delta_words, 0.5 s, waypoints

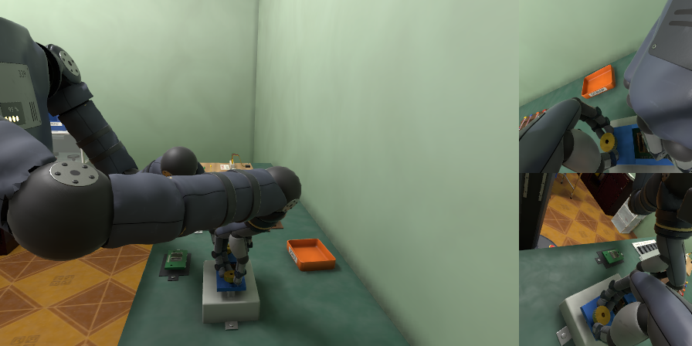R -41 354 611, 0 100 0, -64 0 77, 22, tips 14 27 124, 24 63 125, 7 65 126, -10 43 56, -22 42 51. L -56 355 728, 1 100 -1, -85 0 -52, 22, tips 15 -28 124, 23 -64 125, 6 -65 125, -10 -43 56, -22 -42 50. Base. Camera 446, 1 24 97, 100 -4 0

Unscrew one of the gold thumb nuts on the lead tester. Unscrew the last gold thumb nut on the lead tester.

R near 1 cw 53 open 19t501491500i500512500m500511500r500498504l500498504 L away 1 cw 54 open 19t500509500i500490500m500490500r500502504l500502504 B500500500
